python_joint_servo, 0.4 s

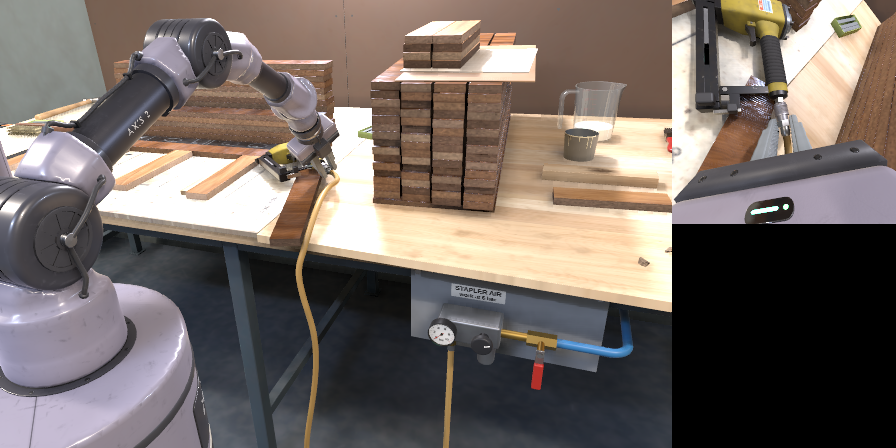R joints -43 60 61 3 25 107, 583 532 821, 41 46 -79, 86 8 50, 21. Torso joints 17. Camera 154 -618 1259, 32 84 -43, 92 -39 -6
arm.servo_j([-0.746, 1.050, 1.061, 0.059, 0.430, 1.864])
arm.gripper.move(0.021)
torso.move(0.017)

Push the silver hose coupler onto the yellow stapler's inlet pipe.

arm.servo_j([-0.757, 1.056, 1.048, -0.040, 0.445, 1.971])
arm.gripper.move(0.034)
